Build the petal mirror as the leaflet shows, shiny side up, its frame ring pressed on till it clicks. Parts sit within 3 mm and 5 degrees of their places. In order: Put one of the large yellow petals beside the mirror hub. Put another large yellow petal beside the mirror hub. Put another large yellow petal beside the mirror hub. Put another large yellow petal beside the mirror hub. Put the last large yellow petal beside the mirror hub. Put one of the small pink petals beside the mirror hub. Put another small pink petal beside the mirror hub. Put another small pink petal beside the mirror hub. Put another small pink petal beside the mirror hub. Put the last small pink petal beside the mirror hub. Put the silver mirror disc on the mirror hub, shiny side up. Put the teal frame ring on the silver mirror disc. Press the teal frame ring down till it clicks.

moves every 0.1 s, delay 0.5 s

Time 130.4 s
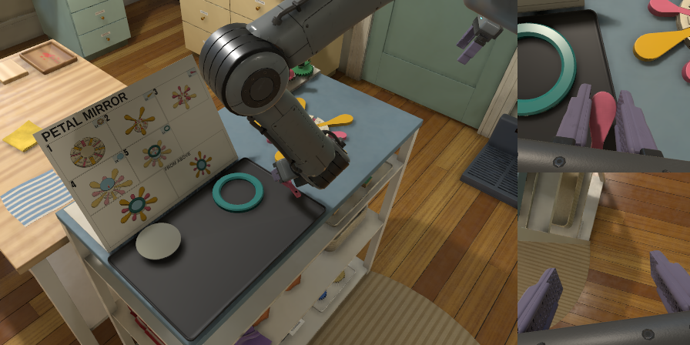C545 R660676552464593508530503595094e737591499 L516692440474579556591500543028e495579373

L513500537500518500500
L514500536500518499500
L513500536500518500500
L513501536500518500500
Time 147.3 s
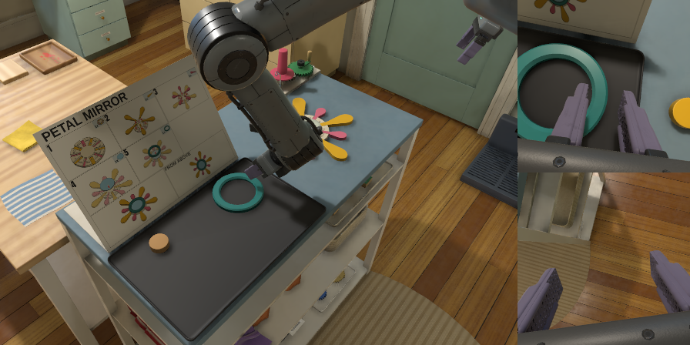C545 R660676552464593508530503595094e737591499 L498695443454579541567500574034e489579387

L493508507
L493511507
L496513504e501508509
L499513501
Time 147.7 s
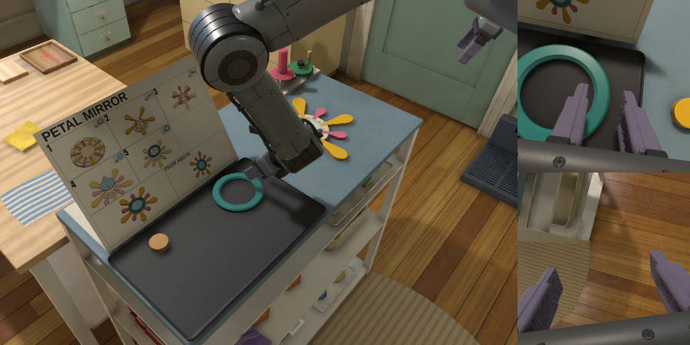C545 R660676552464593508530503595094e737591499 L498695443454579542567500574034e489579387

L500510501
L500506499
hold
L500500500
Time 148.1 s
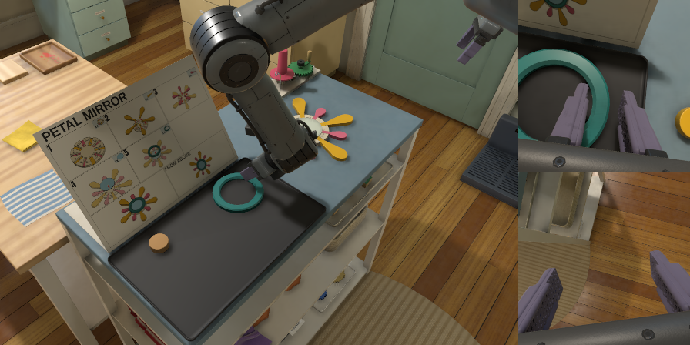C545 R660676552464593508530503595094e737591499 L495699445454579542567500574034e490581388

L500500500500500501478
hold
hold
hold
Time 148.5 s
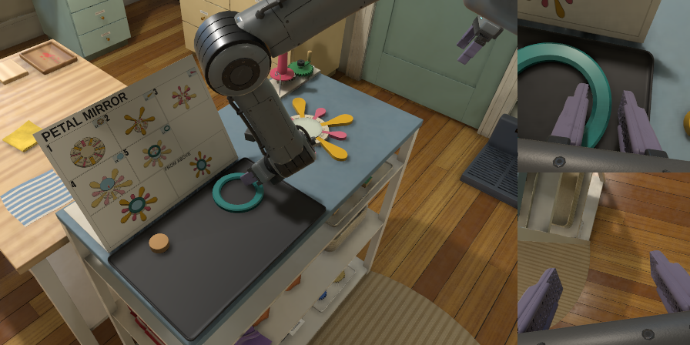C545 R660676552464593508530503595094e738591499 L495703445454579542567500574034e490584391

hold
hold
hold
hold
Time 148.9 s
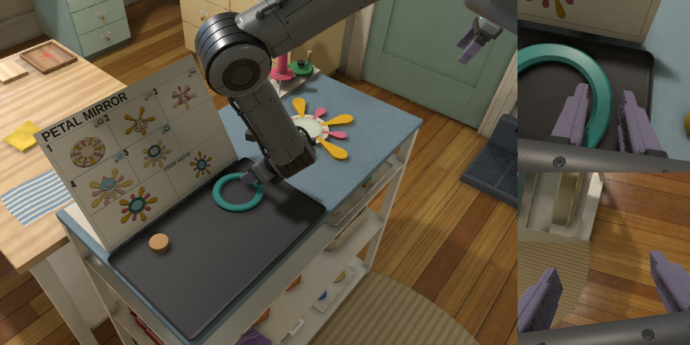C545 R660676552464593508530503595094e737591499 L495703445454578542567500574034e490584391

L501490501
L504480504500500500490
L513479514
L524484526
L532490535
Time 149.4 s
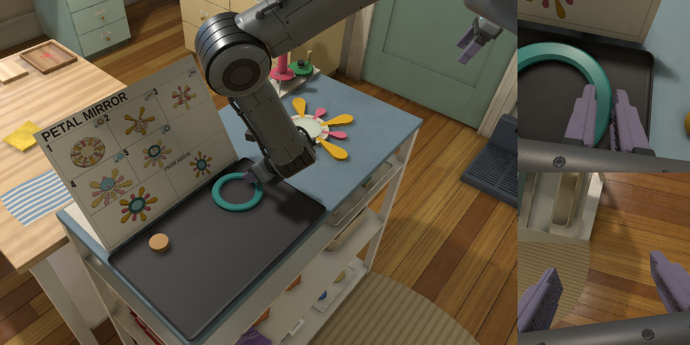C545 R660676552464593508530503595094e737591499 L495703445454578542567500574020e491584391

L534494537500500500500
L535497536
L535499537
L536500537e513524531
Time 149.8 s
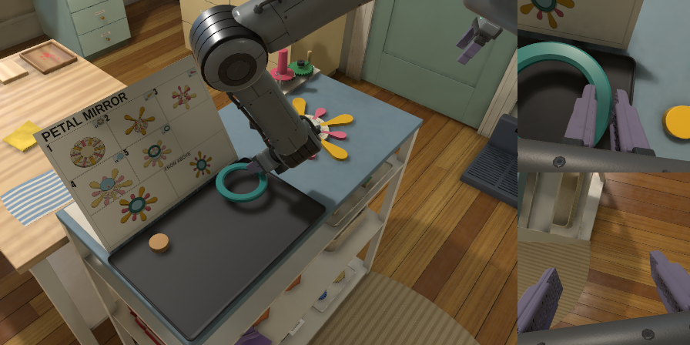C545 R660676552464593508530503595094e737591499 L499695449454578542567500574020e489581390

L535500537
L535500537
L535500537
L536501537
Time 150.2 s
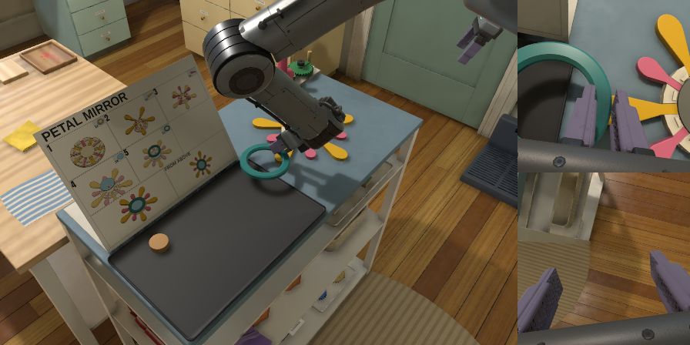C545 R660676552464593508530503595094e737591499 L515693465454578542567500574020e492590398

L535502536
L532503533
L527504527
L518506519
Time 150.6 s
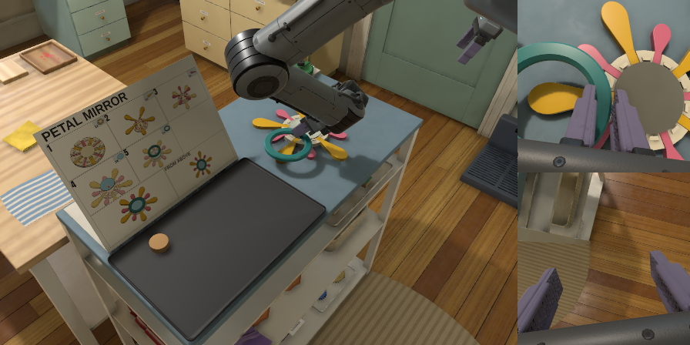C545 R660676552464593508530503595094e737591499 L530693482454578542567500574020e499601411

L511506511
L505504505
hold
hold
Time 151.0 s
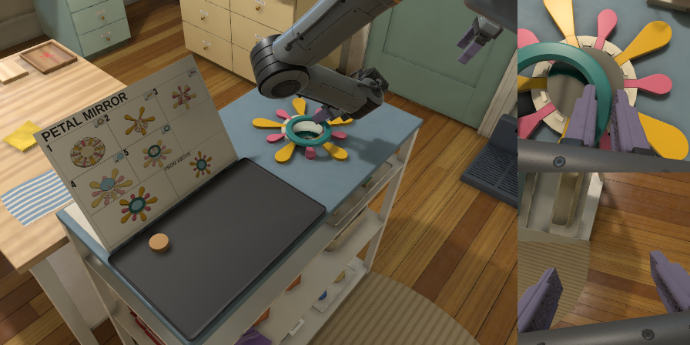C545 R660676553465593508530503595094e737591499 L544694496454578542567500574020e510609424

hold
L495500504
L490501509
L487502511
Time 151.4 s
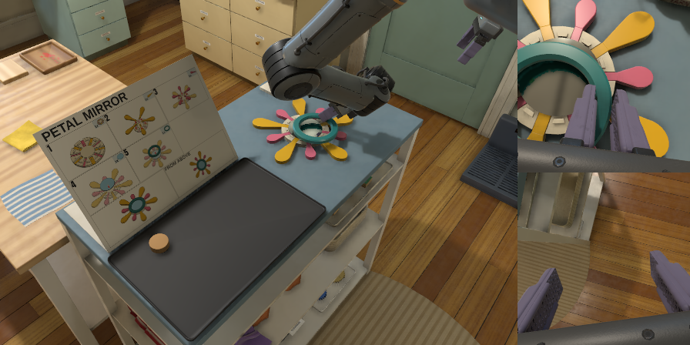C545 R660676552464593508530503595094e737591499 L550696501454578542567500574020e516613428

L487503510
L491505508
L495506504501500499500
L499505502
L499504501500500500500
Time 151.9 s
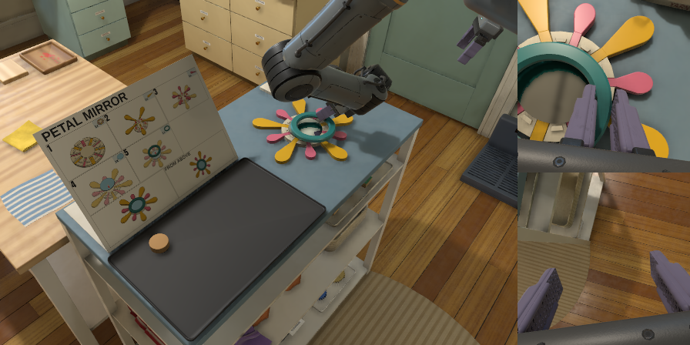C545 R660676552464593508530503595094e737591499 L548697503454578542567500574020e516613427

L500503501
L500503500500500500513
hold
hold
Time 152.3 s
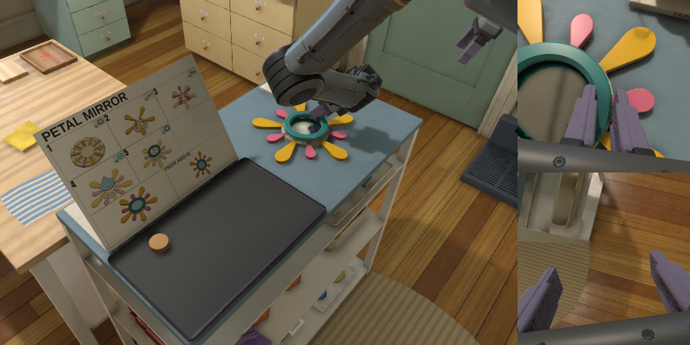C545 R660676553464593508530503595094e737591499 L543699507454578542567499574020e517614425

hold
hold
hold
hold
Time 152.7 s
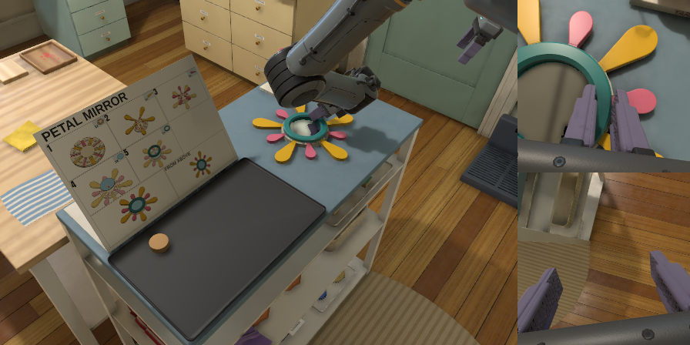C545 R660676552464593508530503595094e737591499 L543700507454578542567499574020e517615425

hold
L499492498500500500540
L497485496500500500540
L490488491500500500540
L486494486499500500540
L485498484499500500540
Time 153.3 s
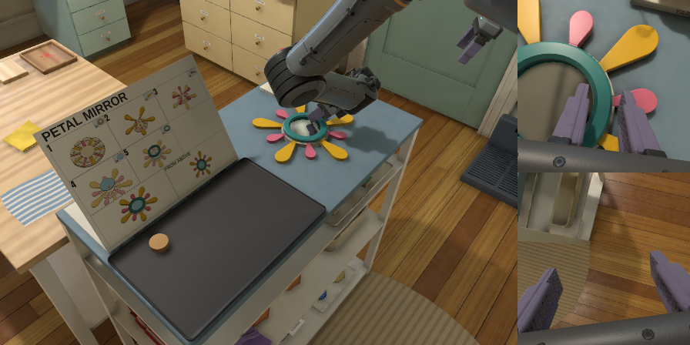C545 R660676552464593508530503595094e737591499 L543701507454578542567499574033e517615425

L485501485500500501540
L488505487500500501529
L491506490500500500500
L495504495
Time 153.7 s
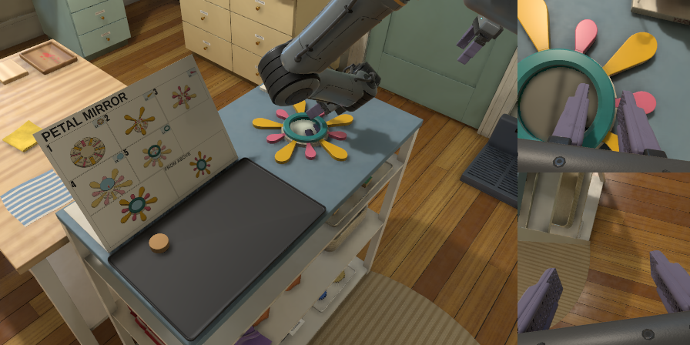C545 R660676553464593508530503595094e737591499 L541696505455578542567499574037e514613423

hold
hold
hold
hold
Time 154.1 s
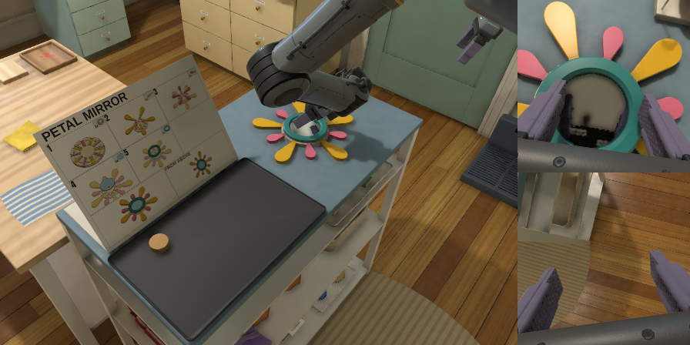C545 R660676552464593508530503595094e737591499 L535696498454578542567500574085e509610418

hold
L500502500
L500504500
L501505500
L501505500
L501506499
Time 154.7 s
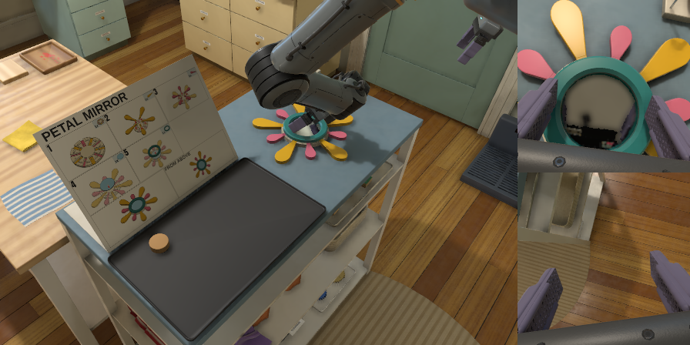C545 R660676552464593508530503595094e737591499 L534697497454578542567500574094e509610417

L501508499
L501509499
L501510499
Le505506496
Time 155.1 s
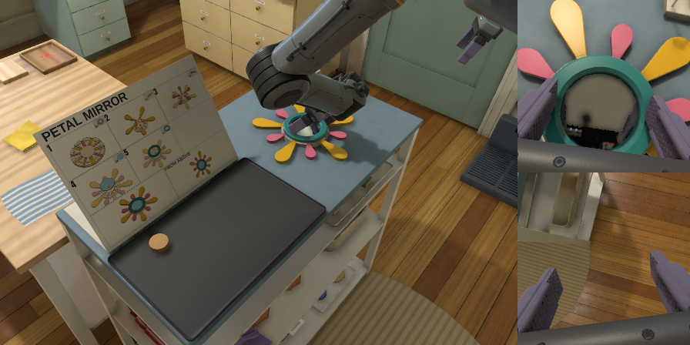C545 R660676552464593508530503595094e737591499 L534698497454578542567500574094e509610417

L501510499
hold
hold
L501499499
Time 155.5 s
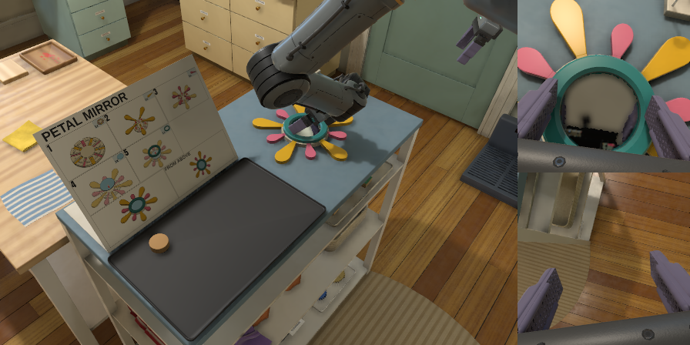C545 R660676552464593508530503595094e737591499 L534699497454578542567500574094e509610417

L502487498
L502471491
L501462483
L503467476
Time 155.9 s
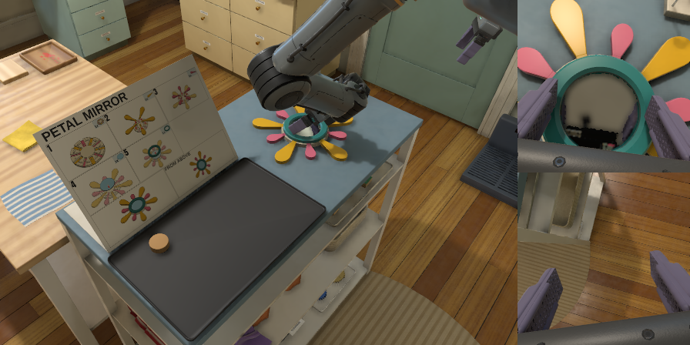C545 R660676552464593508530503595094e737591499 L534699497454578542567500574094e510611417

L505474472e482477516
L504479472e486477526
L502487479
L501493487
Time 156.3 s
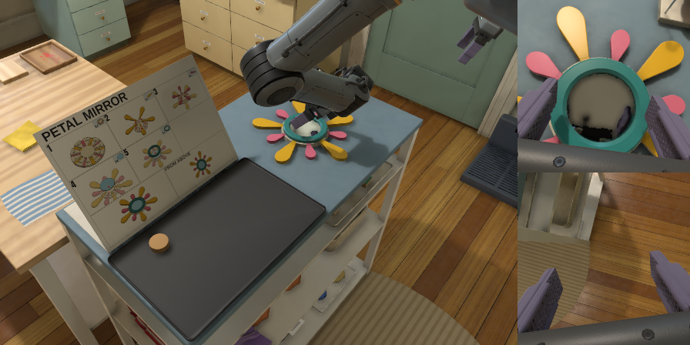C545 R660676553464593508530503595094e738591499 L534690494454578542567500574094e506608416

L502495490
L502494490
L501495490
L501495491
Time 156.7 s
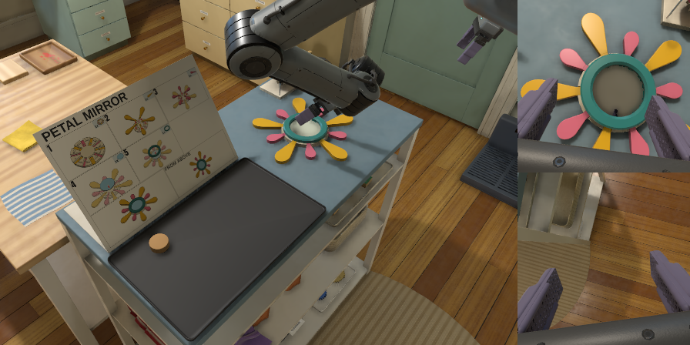C545 R660676552464593508530503595094e738591499 L536679483455579542568499574094e498597422

L501495490e498484519
L502494491e491478507
L501494490e486476496
L502492483e485475494
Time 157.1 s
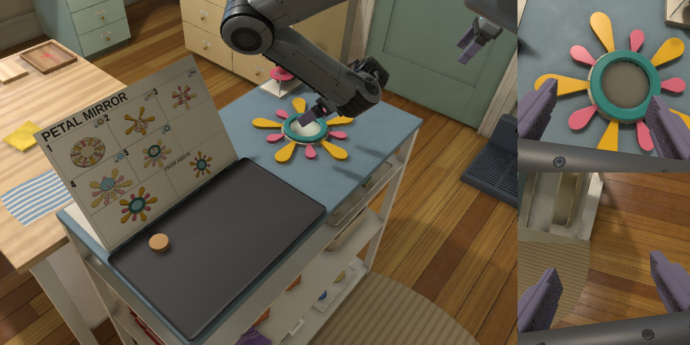C545 R660676552464593508530503595094e737591499 L537677479454578542567500574094e497591433

L503489477e488478495
L503487475e491485493
L504488475e493492491
L503488477e495496491
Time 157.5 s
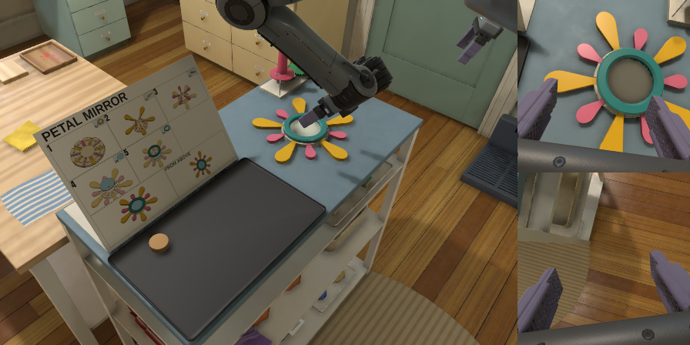C545 R660676553464593508530503595094e737591499 L537674474454578542567500574094e495583442

L502491484e497499493
L501497492e498501495
Le499502496
L500500500
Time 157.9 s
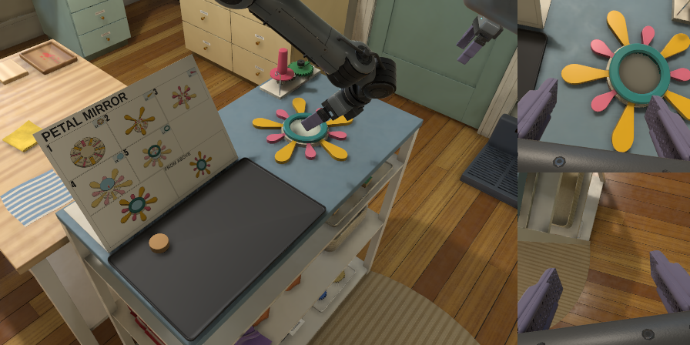C545 R660676553464593508530503595094e737591499 L538669465454578542568500574094e491573441

hold
hold
hold
hold
